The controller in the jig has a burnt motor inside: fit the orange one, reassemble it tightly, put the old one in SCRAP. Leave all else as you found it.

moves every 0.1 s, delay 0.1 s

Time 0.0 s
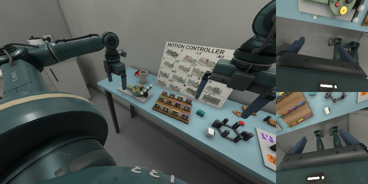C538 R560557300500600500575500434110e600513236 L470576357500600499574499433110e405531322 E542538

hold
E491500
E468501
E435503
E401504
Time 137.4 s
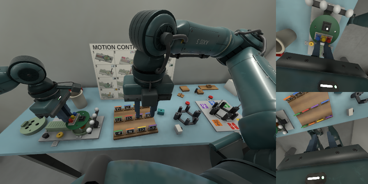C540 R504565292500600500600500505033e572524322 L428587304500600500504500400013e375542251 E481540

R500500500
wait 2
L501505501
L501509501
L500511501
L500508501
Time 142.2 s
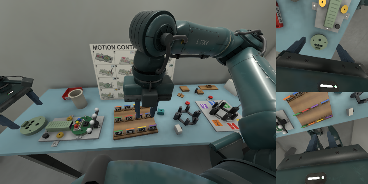C540 R504565292500600500600500505033e572524322 L387584306501600500505500400105e368542235 E481540

L477527501e498505494
L490528501
L497521501
L499513500
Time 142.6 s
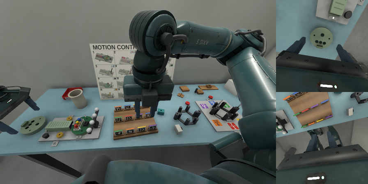C540 R504565292500600500600500505033e572524322 L379594307500600500505500400105e368545232 E481540

L500507500
L501504500
L501502500
hold
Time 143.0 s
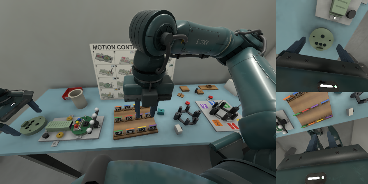C540 R504565292500600500600500505033e572524322 L379597307500600500505500400105e368546232 E481540

hold
L499508501
L499516502
L499519501
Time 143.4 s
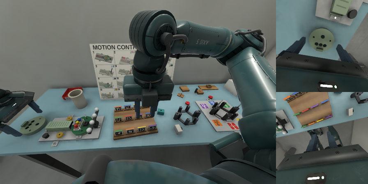C540 R504565292500600500600500505033e572524322 L378599307500600500505500400105e367546232 E481540

L500515500
L500510500
L500505500
hold
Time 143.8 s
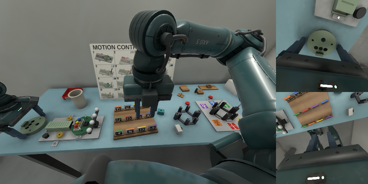C540 R504565292500600500600500505033e572524322 L378605307500600500505500400105e368549232 E481540

L500501500
hold
hold
hold
L501499500500500500496
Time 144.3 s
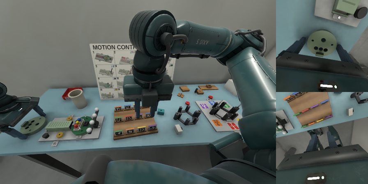C540 R504565292500600500600500505033e572524322 L378606307500600500505500400105e368549232 E481540

hold
L500500500500500500496
hold
L500500500500500500496
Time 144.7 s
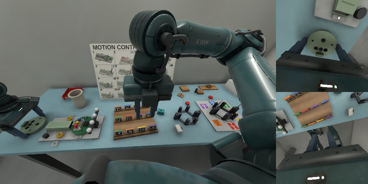C540 R504565292500600500600500505033e572524322 L378605307500600500505500400097e368549232 E481540

L500500500
L500500500500500500496
hold
L500500500500500500496
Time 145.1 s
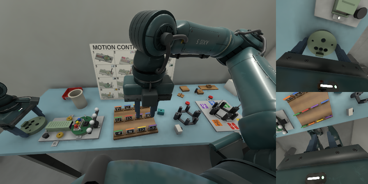C540 R504565292500600500600500505033e572524322 L378605307500600500505500400089e368549232 E481540

hold
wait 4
L500491500
L500481500
L500472500
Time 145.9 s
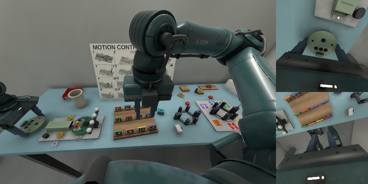C540 R504565292500600500600500505033e572524322 L378603307500600500505500400089e368549232 E481540

L501470500
L502468500
L506468500e500487504
L516470499
